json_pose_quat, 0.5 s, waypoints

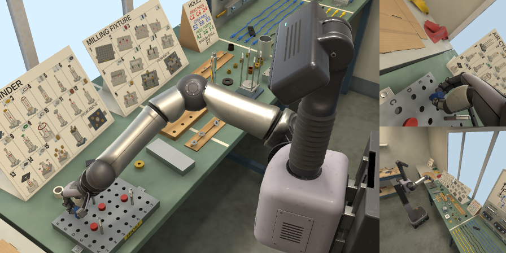R 595 52 896, 1 0 -100, 99 -14 1, 10, tips 13 28 104, 21 50 105, 5 51 105, -8 36 47. Base. Camera 54 645 1819, 26 -72 -65, -94 -34 -1
{"arm": {"position": [0.595, 0.052, 0.896], "rotation": [0.002, 0.753, 0.658, 0.003], "gripper": 0.010, "thumb": [0.013, 0.028, 0.104], "index": [0.021, 0.050, 0.105], "middle": [0.005, 0.051, 0.105], "ring": [-0.008, 0.036, 0.047]}, "base": [0.000, 0.000, 0.000]}

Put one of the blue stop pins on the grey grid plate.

{"arm": {"position": [0.595, 0.053, 0.889], "rotation": [0.000, 0.753, 0.658, -0.002], "gripper": 0.000, "thumb": [0.016, 0.039, 0.101], "index": [0.019, 0.044, 0.103], "middle": [0.005, 0.048, 0.104], "ring": [-0.008, 0.035, 0.047]}}
